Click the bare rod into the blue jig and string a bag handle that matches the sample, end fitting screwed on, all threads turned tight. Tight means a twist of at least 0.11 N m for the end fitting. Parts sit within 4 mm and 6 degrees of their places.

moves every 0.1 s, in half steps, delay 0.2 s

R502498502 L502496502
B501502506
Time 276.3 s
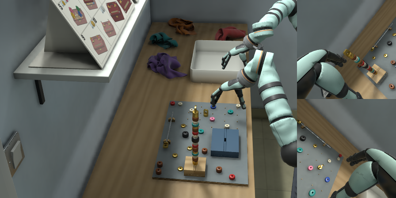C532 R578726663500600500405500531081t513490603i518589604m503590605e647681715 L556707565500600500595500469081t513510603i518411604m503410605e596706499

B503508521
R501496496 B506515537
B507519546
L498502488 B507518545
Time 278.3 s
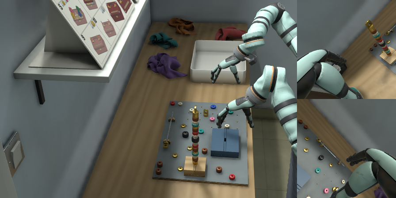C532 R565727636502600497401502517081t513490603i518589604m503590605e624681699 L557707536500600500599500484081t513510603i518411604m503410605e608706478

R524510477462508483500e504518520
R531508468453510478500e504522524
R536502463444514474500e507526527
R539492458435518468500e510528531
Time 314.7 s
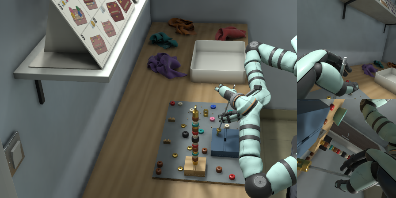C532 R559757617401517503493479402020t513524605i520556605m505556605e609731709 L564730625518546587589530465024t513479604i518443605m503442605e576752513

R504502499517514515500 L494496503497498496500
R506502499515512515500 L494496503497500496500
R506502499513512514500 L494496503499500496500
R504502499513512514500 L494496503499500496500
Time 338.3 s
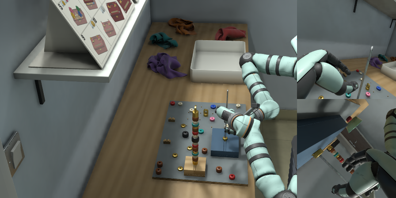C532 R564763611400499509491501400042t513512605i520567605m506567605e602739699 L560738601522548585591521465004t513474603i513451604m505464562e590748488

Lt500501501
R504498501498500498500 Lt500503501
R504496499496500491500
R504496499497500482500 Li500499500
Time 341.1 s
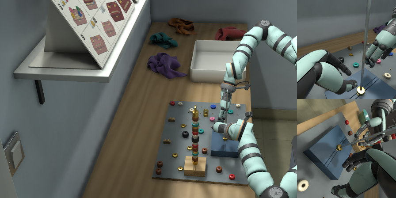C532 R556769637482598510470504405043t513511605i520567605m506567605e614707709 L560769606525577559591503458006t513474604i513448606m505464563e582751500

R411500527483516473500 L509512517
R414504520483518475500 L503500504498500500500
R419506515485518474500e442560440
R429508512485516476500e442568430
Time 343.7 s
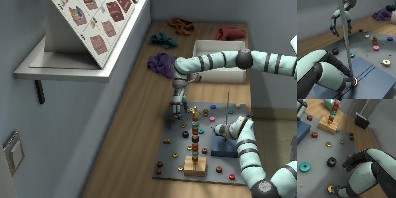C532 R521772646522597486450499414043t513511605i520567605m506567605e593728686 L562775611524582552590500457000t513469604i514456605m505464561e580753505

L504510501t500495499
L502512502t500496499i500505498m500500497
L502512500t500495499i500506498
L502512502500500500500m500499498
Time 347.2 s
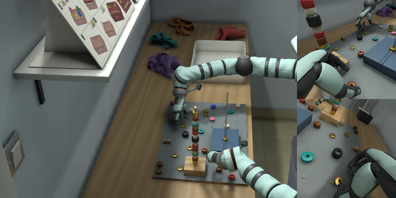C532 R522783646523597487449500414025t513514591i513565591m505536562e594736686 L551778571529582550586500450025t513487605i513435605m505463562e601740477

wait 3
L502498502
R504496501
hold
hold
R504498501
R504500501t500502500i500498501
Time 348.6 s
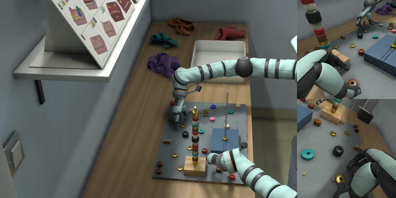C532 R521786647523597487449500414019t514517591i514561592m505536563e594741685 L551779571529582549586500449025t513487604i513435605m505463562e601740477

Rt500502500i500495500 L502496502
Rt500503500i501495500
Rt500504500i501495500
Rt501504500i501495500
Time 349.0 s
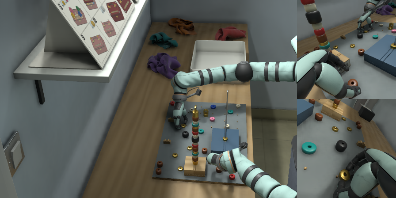C532 R522790647523597487449500414015t514519591i514556592m505536563e594743684 L551778572529582550586500449025t513487604i513435605m505463562e601740477

Rt500504500i500495500
Rt499500500i500499500
Rt499502499i500497498m500500499
Rt500504498i501496497m500500497
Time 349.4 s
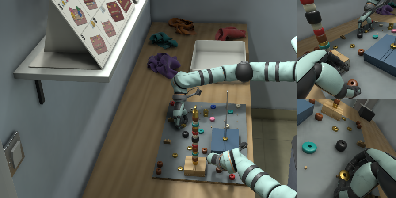C532 R522790647523597487449500414010t515521591i515552592m505536563e594743684 L551779572529582549586500449025t513487604i513435605m505463562e601741477

R504496499
R507476497500504500500t500504499i501495498m500500497
R513452493500510500500m500500497
R526430487502520500500t500502500i501496499
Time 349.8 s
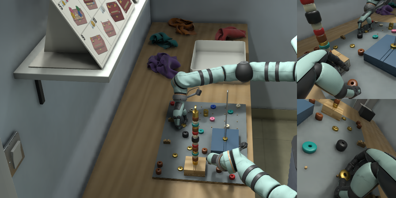C532 R522790647523597487449501414009t515523590i515552591m505537560e594743684 L551779572529582549586500449025t513487604i513435605m505463562e601741477

R539416478502528498500t500502499i501495498m500500497
R546412475502532498500i501494498
R550414472502534498500t500503498m500500497
R551418470502534498500e527436534
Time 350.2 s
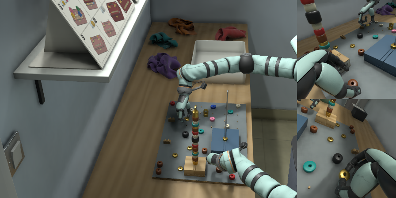C532 R527774643521597485435502424009t515523591i515552592m505537557e600733698 L551778572529582550586500449026t513487604i513435605m505463562e601740477

R551416468500532498500m500500498e525434524
R549416468500530498500m500501498e521436512
R549416468500528498500e517436503
R547414469500526498500
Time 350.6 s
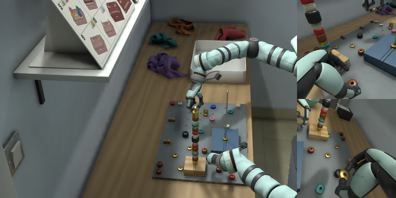C532 R536759637517597482420503441008t515524591i515552592m505537554e606722704 L551779572529582550586500449026t513487604i513435605m505463562e601741477

R545414467500524498500
R544416463500524500500
R544418461500526500500
R545420457500526502500
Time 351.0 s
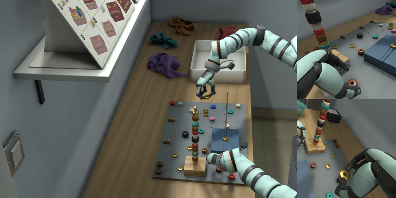C532 R546741630514597479409504458009t515524591i515552592m505538553e610708705 L551779572529582549586500449026t513487604i513435605m505463562e601741477

R546424453500526502500
R547434448498526502500
R545450449496526503500
R535478461496518503500
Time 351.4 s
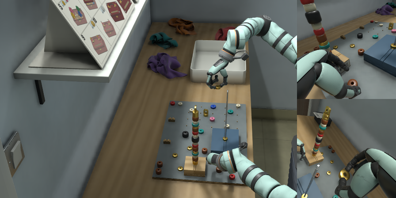C532 R556722619507597477402502480009t515524591i515552592m505538553e613691697 L551779572529582549586500449026t513487604i513435605m505463562e601741477

R522502477498510502500
R511508492t500501499
R506502499498502500500t499500499i500496498m500500501
Rm500500502
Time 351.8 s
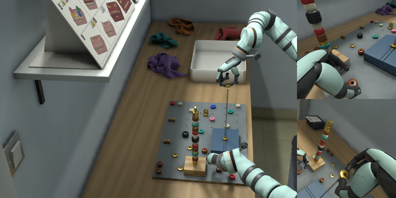C532 R562718612502597475400500491009t515524591i515552592m505538553e614686694 L551779571529582550586500449026t513487604i513435605m505463562e601741477

Rt500500499m500499503
R502498502
R498506502
R497514505
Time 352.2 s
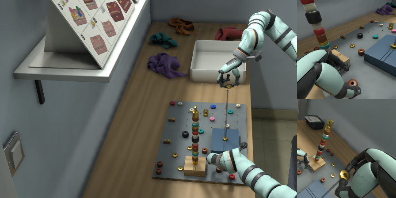C532 R563719611502597474400500492009t514523590i515552592m505537555e614686694 L551778572529582550586500449026t513487604i513435605m505463562e601741477

R499518504
R501518504
R502516502496500501500
R502516502490500500500
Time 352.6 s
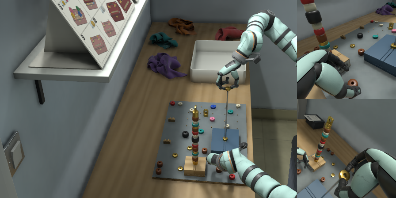C532 R562723612502597474400500492009t514522590i515552592m505537556e613688694 L551779572529582549586500449026t513487604i513435605m505463562e601741477

R503520504479500498500
R503524504471500497500
R503526504469500498500
R501526504469500498500m500500501
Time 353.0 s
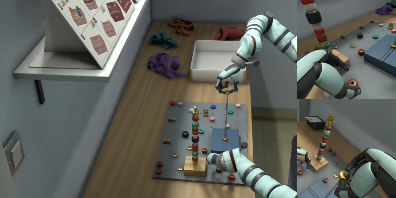C532 R562727611503593463400500492009t514522590i515552592m505537556e613694700 L551779572529582550586500449026t513487604i513435605m505463562e601741477

R501522504473500499500
R503524504482500499500
R502544502t500502499i501496498
R502564500496500499500t499501500i500497499
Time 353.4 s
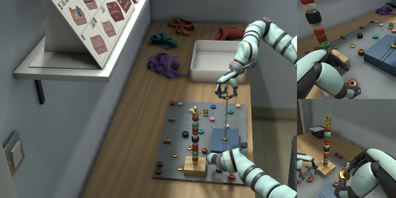C532 R562732611504584446400500492009t515522590i515551592m505537556e614700705 L551779572529582549586500449026t513487604i513435605m505463562e601741477

R502580502e487542507
R502588502500500500500e484546503
R502590502e482554501
R502590502e484558501
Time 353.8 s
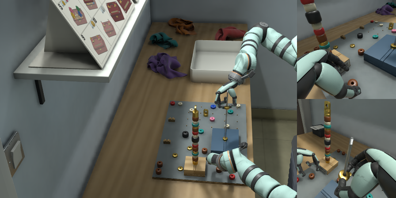C532 R562746611504582443400500492009t514522591i515551592m505537557e612708707 L551779572529582549586500449026t513487604i513435605m505463562e601741477

R502594502
R502588502
R502574500
R502554502
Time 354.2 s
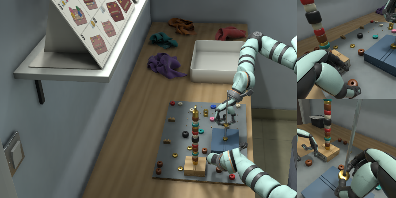C532 R562767611505582443400500492009t514522591i515551592m505537557e609720708 L551778572529582549586500449026t513487604i513435605m505463562e601740477

R502528502
hold
hold
hold
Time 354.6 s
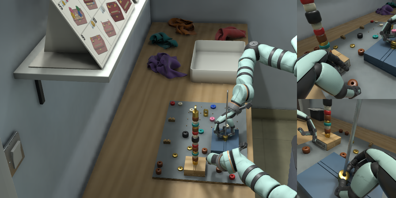C532 R562779611505582443400500492009t514522591i515551592m505537557e608730707 L551779572529582549586500449026t513487604i513435605m505463562e601740477

hold
hold
R500496502
hold
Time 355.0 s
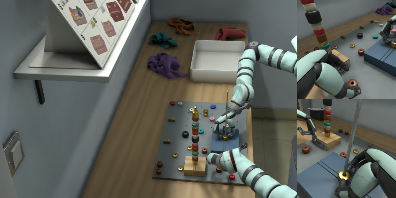C532 R562779611504582443400500492009t514522591i515551592m505537557e608730707 L551779572529582549586500449026t513487604i513435605m505463562e601741477

hold
Ri500498499 L502510502t500497500i500503500
R501496504500498500500i500499500 L502524502500502500500t500495500i500505500
R499492516502492500500t500499500i500501500 L502528502t500495500i500505500
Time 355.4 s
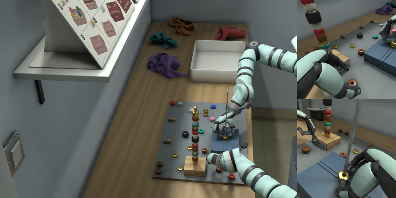C532 R562779611504582443400500492009t514522591i515551592m505537557e608730707 L551780572529582549586500449025t513487605i513435605m505463562e601741477

R498486531502484498500t500498500 L502526502t500495500i500505500
R500482535501474496500t500497500i500503500 L502514502t500496500i500505500
R502478532504466497500t499492501i499510500m500500503 Lt500496500i500505500
R501476528504464497500t497489501i498515499m500500504 Lt500496500i500506500
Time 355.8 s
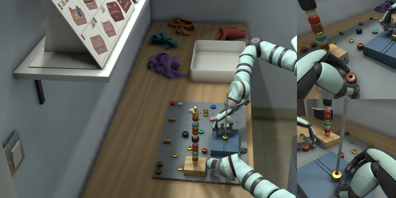C532 R561778616511582444401502483011t514521591i515552592m505537557e610727710 L551785572530582549586500449017t513481605i513440605m505463562e601744478

R501478526502464498500t497491500m500500504 Lt500495500i500506500
R505482526500462498500t499496499m500500503 Lt500495500i500506500
R507484527500462498500 L502494502t500499500i500502500
R509484527500462498500i500501500 L503474504t500496499i501506498
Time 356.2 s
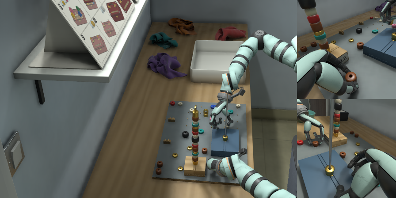C532 R562774622526583451409504458028t511511592i513566591m505536561e614718711 L551785572530582549586500449010t513477605i513446606m505463562e601744478

R513486526498462498500t501500499m500500501 L503450507t500491497i501509496m500500497
R514488530496462499500 L506426519t501489496i502511496
R512490532498462500500 L508410529t501489497
R513490534498462500500 L509404537502498500500t501488497m500500497
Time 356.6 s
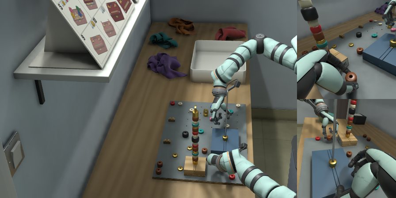C532 R564771629541582461427504432029t513511591i513567591m505536562e615725714 L551776574529582549586500449009t513477604i513448605m505463560e600740478

R513490534496462501500 L510404541
R513488534496462503500 L511406545m500500497
R512488532498464502500e488528490 L511408547500498500500
R510490529498470500500e488532490 L513406546502496500500
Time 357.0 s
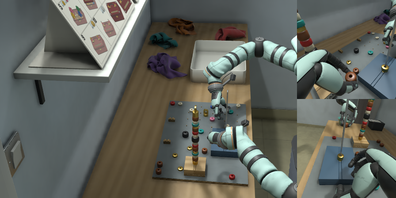C532 R566769636549582470446501416029t513511590i513567591m505536562e615728714 L553758581529582550586500450009t513476604i514448605m505463558e595734481

R508492523500478500500e488520490 L513408546t501489497i501511497m500500498
R506494511500488500500 L515408548502498500500
R503496504 L517408548500496502500
L520410549500496502500m500500498
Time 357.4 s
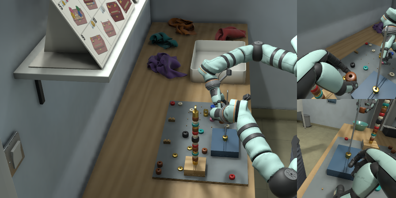C532 R568768643553582479465499406029t513511590i513567591m505536562e613733712 L555736593528581551588500452009t513476604i513448605m505463555e586724492

L520414553500496500500
L523426555500496500500
L525440554500496500500
L522470541500496500500
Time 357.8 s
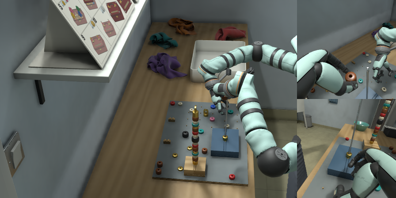C532 R568768643553582480465500406029t513511590i513567591m505536562e613733712 L559720603527582551589500454009t513476604i513448605m505463553e581716501

L515498524
L508506509
L502502500
hold
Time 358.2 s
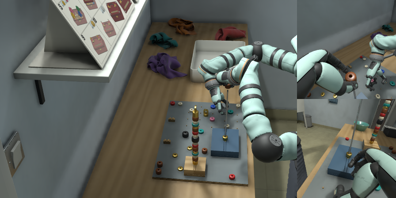C532 R568768643553582480465500406029t513511590i513567591m505536562e613733712 L562716611526582551590499456009t513476604i513448605m505463553e578709509

hold
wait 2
L502496498500498500500
R504498497
hold
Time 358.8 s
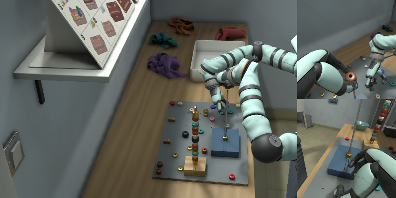C532 R568768643553582480465500406029t513511590i513567591m505536562e613733712 L562716611526582552590500456009t513476604i513448605m505463553e578710509

L502498498
R502496500
hold
Rt500500501i500501502
Rt501497506i499505508
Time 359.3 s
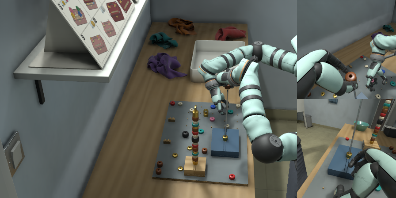C532 R568768643553582480465500406029t513511591i513568592m505536562e613733712 L562716611525582552590500457009t513476604i513448605m505463553e578710509

Rt502490512i499513513
Rt500483512i500517511
Rt500482507i501513505
Rt501488502i501507500
Rt499495500
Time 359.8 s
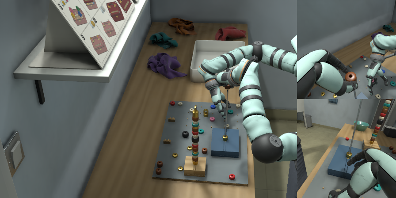C532 R568768643553582480465500406054t514495604i512586605m505536562e613733712 L562716611525582552590500457009t513476604i513448605m505463553e578710509

Rt499498499i500503499
Ri500503499
hold
hold
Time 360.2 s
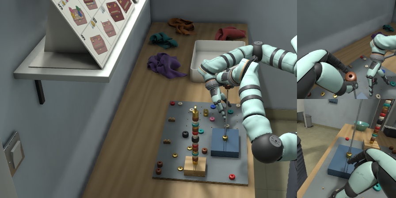C532 R568768643553582480465500406060t513490603i513588604m505536562e613733712 L562716611525582552590500457009t513476604i513448605m505463553e578710509

Rt499505502i500498501 L504506501
Rt500513502i500493502 L506514501
Rt500517501i500489501 L504518501
Rt500513500i500488501 L502518500
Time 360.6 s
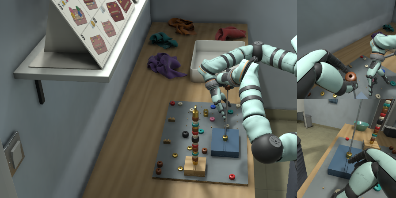C532 R568768643553582480465500406056t513494604i513587605m505536562e613733712 L562718611525582552590500457009t513476604i513448605m505463553e578710509

Rt500509500i500489500 L502518498
Rt500505500i500489500 L502520498
Rt500508500i500489500 L502528500
Ri500499500m500500499 L502542500
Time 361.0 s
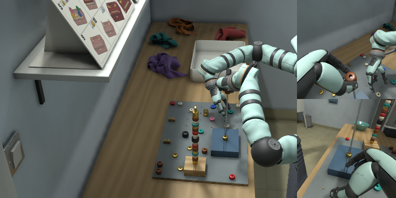C532 R568768643553582480465500406035t513507605i513574606m505536562e613733712 L562722611525582552590500457009t513476604i513448605m505463553e577712508

Rt500500499i500499500m500501500 L502562500
Rt500498500i500499500m500501500 L502578498
Rt500501500i500493499m500500499 L502586498
Rt500502500i500498500m500499500 L502588500
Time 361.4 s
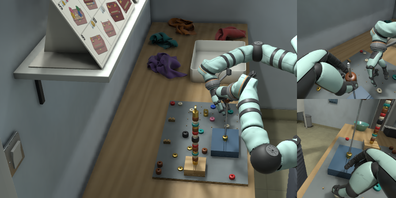C532 R568768643553582480465500406028t513511604i513568606m505537562e613733712 L562736611525582552590500457009t513476604i513448605m505463553e577721506

Rt500503500i500498500 L504590499
R502500498t500507499i500494499m500500499 L502588500
R502518498t500501500i500500499m500500501 L502588500
R502538500i500501500 L502584498
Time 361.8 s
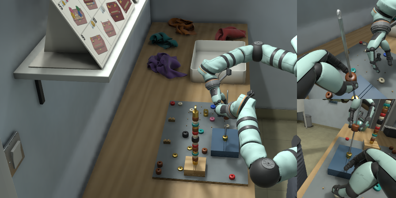C532 R568768642553582480465500406023t513514604i513563605m505536562e613733712 L562756611525582552590499457009t513476604i513448605m505463553e577733504

R502548500m500500501 L502570498
R504544499502500500500 L502552500
R504526499 L502528500
hold
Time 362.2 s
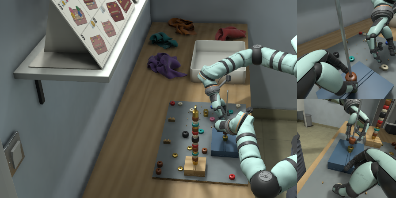C532 R568778642554582480465500406023t513514604i513564605m505536563e613738712 L562772611525582552590500457009t513476604i513448605m505463553e578744504

R502498500
hold
Lt500489497m500499499
Lt500494499i501504499m500499500
Lt499506502i499490502m500500502
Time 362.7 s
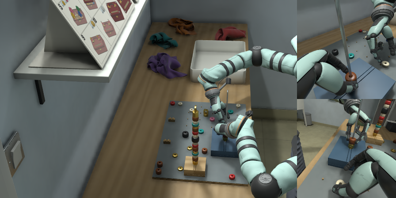C532 R568779642554582480465500406024t513514604i513564605m505536563e613739712 L562774611525582552590500457009t513476604i513448605m505463553e579745504

Lt500520502i499474501m500502504
Lt499531499i499468499m500500506
Lt500528497i501476497m500501507
Li501485497m500500505
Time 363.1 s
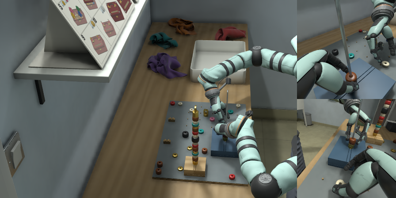C532 R568779642554582480465500406024t513514604i513564605m505536563e613739712 L562774611525582552590500457019t513482606i512438607m505463555e579745504

Lm500500504
hold
hold
R502510500t500506500i500495500 L498492478500502502500t500492500i500510499
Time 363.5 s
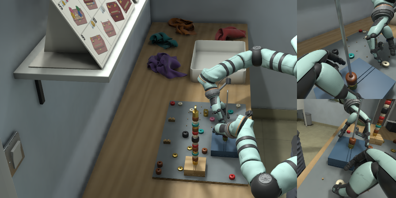C532 R568779642554582480465500406024t513514604i513564605m505536563e613739712 L562774611525582552590500457059t512509603i513412604m505464561e579745504

R502524500 L493488452501504506500t500487496i500516492
R502528500i500495500 L490482429502506510500t500484489i500516489
R502526500498500500500t500504500i500495500 L491478412502510510500t500487487i500511488
R502516500t500504500i500495500 L490476406500514512500t500489491
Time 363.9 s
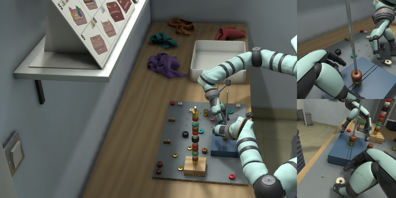C532 R568783643554582480465500406017t513519604i513560605m505536563e613741712 L561772604524582552589503455043t513500602i513425601m505463562e584742495

Rt500504500i500495500 L488476405498516513500t500496495i500503497
Rt500504500i500495500 L482478404498518513500t500497498i500503499
Rt499504500i500495500 L472482408498520513500t500498499i500501500
Rt499504500i500495500 L459486412496522513500t500495499i500503499m500500499
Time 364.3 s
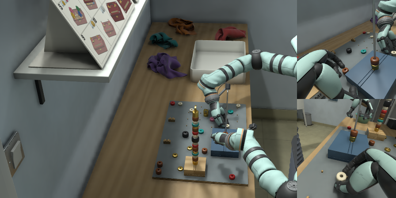C532 R568786643554582479465500406011t513522605i513556605m505536563e613743711 L558768586521584550584510447028t513488591i513432591m505463562e595733482

R500494500t500502499i500497499 L448488418494524513500t500499500i500501500m500501500
R500476500502504500500t500507498i501493498m500500498 L436494433492526512500t500498500i500503500m500500499
R502454498502512500500t502511497i502489496m500500497 L427500447490530512500t501501501i500500501m500500501
R501432494502522502500i502490497e511458516 L425504468490532512500t500501500
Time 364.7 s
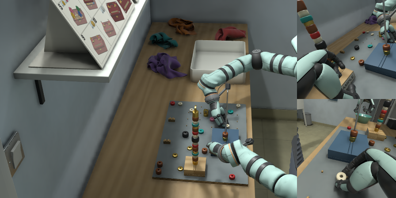C532 R568785643554582479464500407009t512524605i513553606m505536563e613742712 L548765564520588543572516432024t513485590i513435591m505463562e604730475

R498418490502530502500t502512497i502489497m500500497e516450517 L426508488490532510500
R500416488502534500500m500500497e519452517 L430512507487532509500t500501500
R500418488502534500500e519454513 L439516524487532509500
R502420487500534502500t501511497m500500497e518452511 L448518536487532507500
